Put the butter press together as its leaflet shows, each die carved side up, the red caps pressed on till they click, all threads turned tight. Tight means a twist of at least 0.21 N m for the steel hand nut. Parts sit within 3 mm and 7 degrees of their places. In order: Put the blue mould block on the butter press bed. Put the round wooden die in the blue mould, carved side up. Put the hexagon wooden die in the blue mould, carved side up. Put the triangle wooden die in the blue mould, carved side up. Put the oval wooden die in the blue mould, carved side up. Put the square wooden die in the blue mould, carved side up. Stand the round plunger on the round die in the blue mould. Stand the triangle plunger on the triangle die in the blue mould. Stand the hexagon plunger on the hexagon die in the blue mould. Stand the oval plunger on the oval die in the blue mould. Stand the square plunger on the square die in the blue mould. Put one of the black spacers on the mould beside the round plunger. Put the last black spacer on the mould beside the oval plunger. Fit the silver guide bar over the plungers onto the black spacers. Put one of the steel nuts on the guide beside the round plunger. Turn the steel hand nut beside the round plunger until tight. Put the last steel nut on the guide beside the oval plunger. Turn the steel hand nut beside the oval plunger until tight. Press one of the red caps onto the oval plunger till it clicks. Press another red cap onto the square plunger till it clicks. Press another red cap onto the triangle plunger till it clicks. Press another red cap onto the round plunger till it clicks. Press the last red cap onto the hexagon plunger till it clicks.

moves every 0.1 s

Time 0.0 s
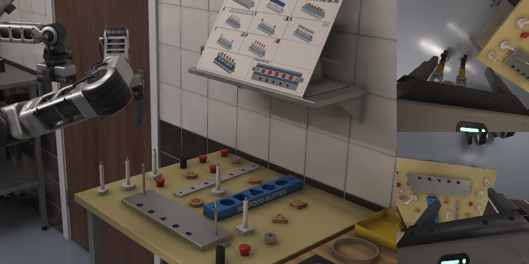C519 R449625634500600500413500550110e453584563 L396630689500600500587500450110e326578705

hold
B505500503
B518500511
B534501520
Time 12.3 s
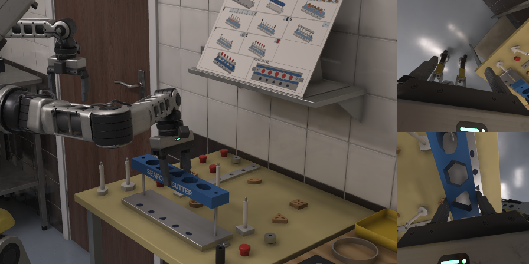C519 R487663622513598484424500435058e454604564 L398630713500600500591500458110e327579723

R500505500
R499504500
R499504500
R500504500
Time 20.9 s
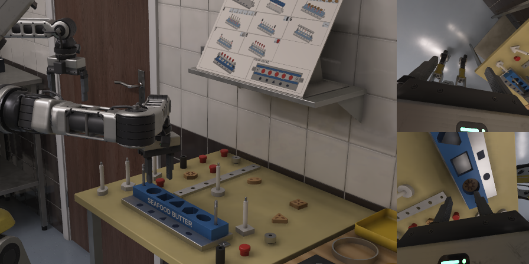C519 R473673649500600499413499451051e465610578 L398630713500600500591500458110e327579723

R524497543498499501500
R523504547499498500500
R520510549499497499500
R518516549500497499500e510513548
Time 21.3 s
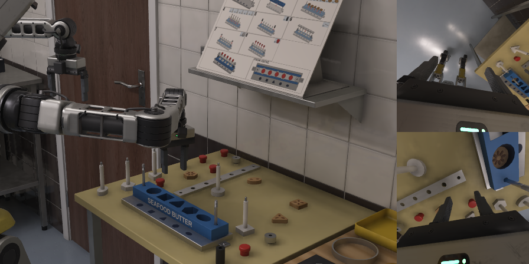C519 R482674669499600496414497449052e473617599 L398630713500600500591500458110e327579723

R517518549502497498500e506510547
R519516547503497498500
R520512544
R518509534502499499500
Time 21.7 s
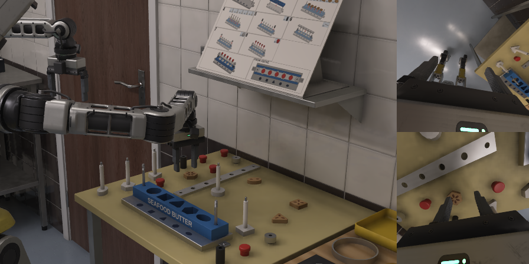C519 R491681691499600499416499445052e475621620 L398630713500600500591500458110e327579723

R514507523
R508504511501499499500
hold
hold
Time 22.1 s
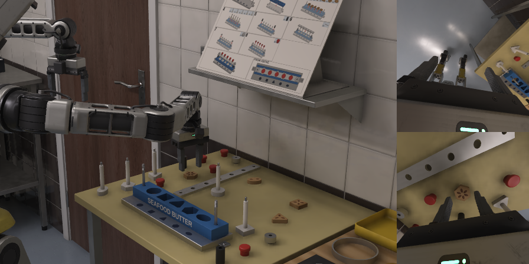C519 R494682695500600500417500444052e474623626 L398630713500600500591500458110e327579723

R500500500
R500501500
R501506500
R501512500
R500514500
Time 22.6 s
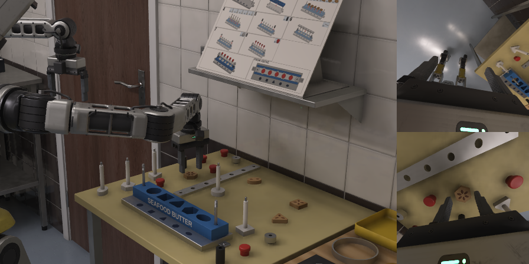C519 R494685695500600500417500445052e474624626 L398630713500600500591500458110e327579723

R500513500
R500507500
R500502499
hold
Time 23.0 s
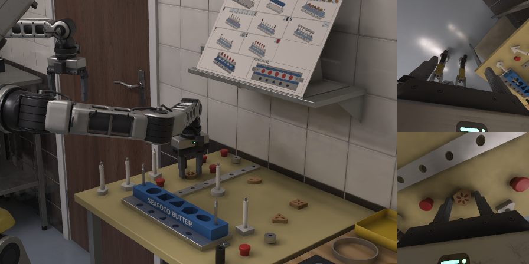C519 R494688695500600500417500444052e473625627 L398630713500600500591500458110e327579723

R500500500500501500460
R500500500500500500460
R500500500500500500462
hold
R500499500
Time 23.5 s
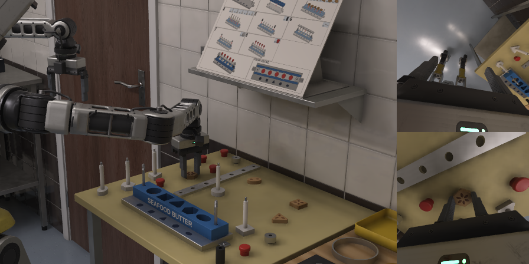C519 R494688695500600500417500445038e474625626 L398630713500600500591500458110e327579723

R500495498
R500490494500499500500
R499489483500498500500
R499490471499498500500
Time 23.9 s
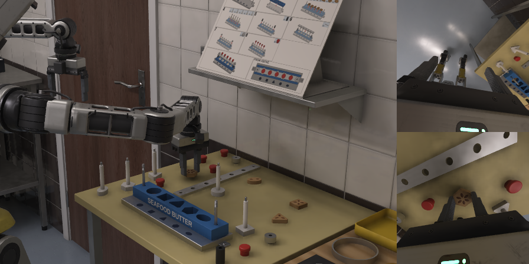C519 R494685692501600500417501444038e474623622 L398630713500600500591500458110e327579723

R499489459499498500500
R498488453500498500500
R497487450
R497487450500498501500
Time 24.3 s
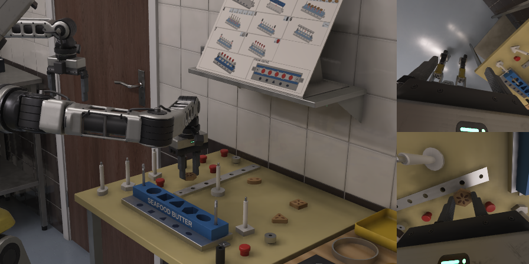C519 R493681675501600500419501442038e474618603 L398630713500600500591500458110e327579723

R498487450501498501500
R499488450501498501500
R500489449500498501500
R501490449500498501500e480486460
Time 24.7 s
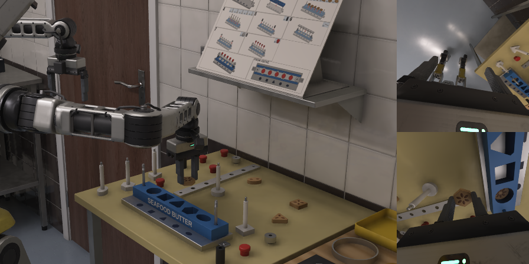C519 R493674650500600501421501439038e468611582 L398630713500600500591500458110e327579723

R501493449500498501500
R502495449500498501500
R504498448499498501500
R504500450499498500500
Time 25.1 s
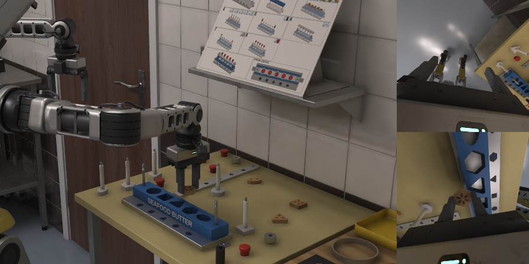C519 R493672631499600501422500437038e457605567 L398630713500600500591500458110e327579723

R504502457e477494477
R503503466499499499500
R503507480
R501509490
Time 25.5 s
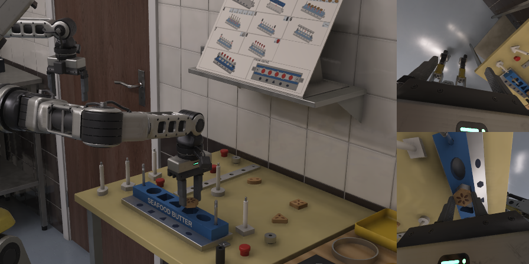C519 R495673614500600501424501436038e449603559 L398630713500600500591500458110e327578723

R501506497499500500500
hold
hold
hold
R499503501
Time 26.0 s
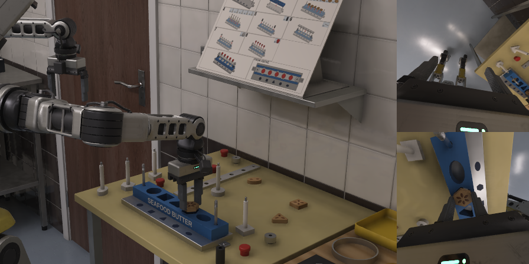C519 R495675612500600500424500435038e449603560 L398630713500600500591500458110e327578723

R499505501
R500506500
R501506500
hold
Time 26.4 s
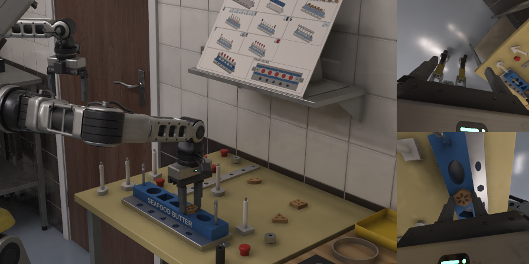C519 R495678613500600500424500435038e450603560 L398630713500600500591500458110e327578723

R500501500
hold
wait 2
R500500500500500500510
R500500500500500500509
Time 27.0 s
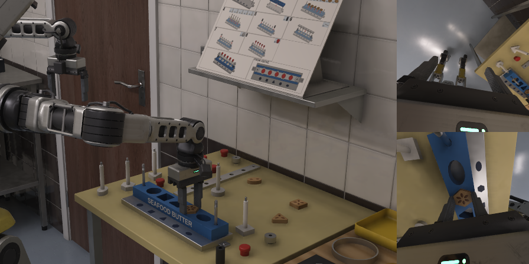C519 R495678613500600500424500435046e450603560 L398630713500600500591500458110e327578723

hold
hold
R500499500
R501493500500499500500
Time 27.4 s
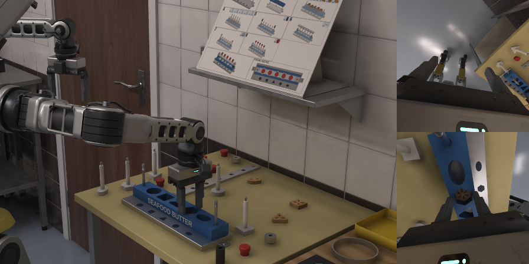C519 R495678613500600500424500435047e450603560 L398630713500600500591500458110e327578723

R504486501500498500500
R515485504500495500500
R526487507500490500500
R538489510500486499500
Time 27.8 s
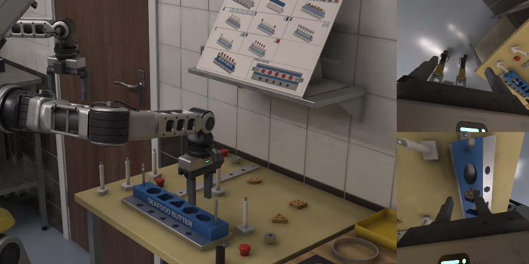C519 R504671615500600500431500427047e453603563 L398630713500600500591500458110e327578723

R547490512500483499503
R551494513499482498500
R552499513498482497500
R552505512498483496500
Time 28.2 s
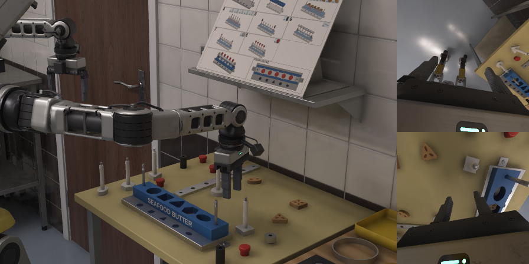C519 R526670620503600499453500412050e464608576 L398630713500600500591500458110e327578723

R552509510498483494500
R550514507497483493500
R547517503497483492500
R541519499497483492500
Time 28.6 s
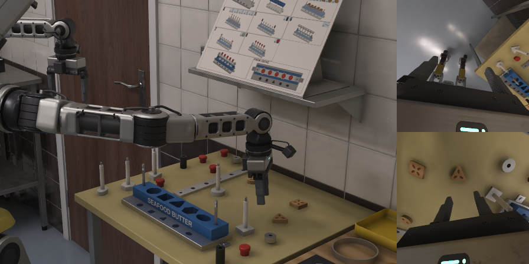C519 R546676623512599498477501403050e472615595 L398630713500600500591500458110e327578723

R533518496498483492500
R522514497499486494500
R513510497499490495500
R506505498
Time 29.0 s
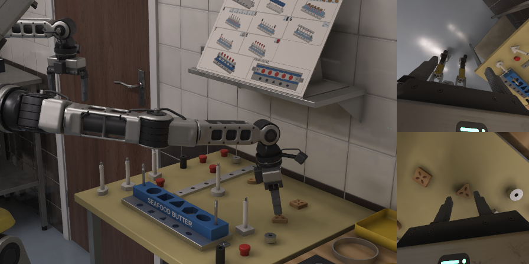C519 R554682622519598499495500400050e474619604 L398630713500600500591500458110e327578723

hold
R501500500
hold
hold
R502506500
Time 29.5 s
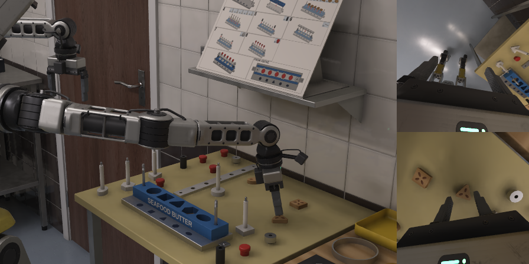C519 R554682622520598499495500400050e474619604 L398630713500600500591500458110e327578723

R504513500
R504515501
R502512501
R501507500
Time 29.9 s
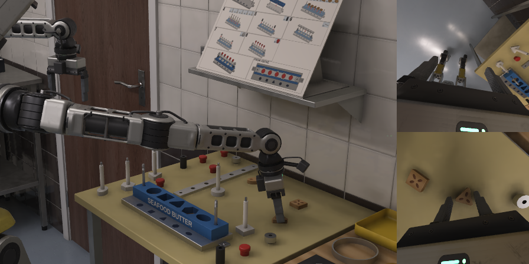C519 R556687622520598499495500400050e474622610 L398631713500600500591500458110e327578723

hold
hold
R500499500500500500460
R500500500500500500460
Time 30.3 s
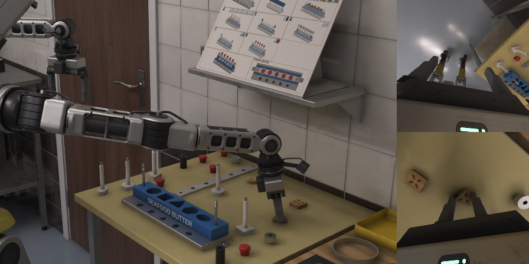C519 R556688622520598499495500400037e474623611 L398630713500600500591500458110e327578723

R500500500500500500464
hold
R500499500
R498493500500501500500
R495487502500504501500
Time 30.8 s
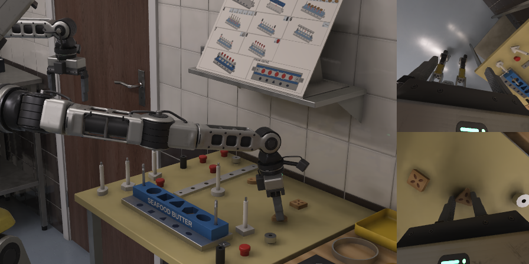C519 R556687622520598499495500400036e474622609 L398631713500600500591500458110e327578723

R485480506501508503500
R473476511502511505500
R463474510502514506500
R457476509502515506500
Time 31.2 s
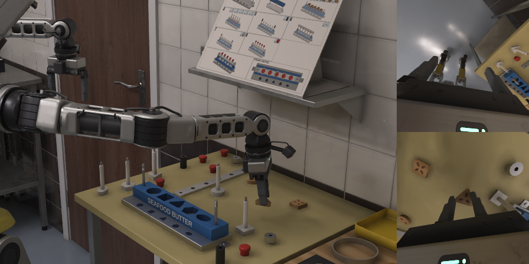C519 R545677625514599498479501402036e473616595 L398630713500600500591500458110e327578723

R453480505501516504500
R451486502500517503500
R450491498500517501500e484490465
R449496496499517500500
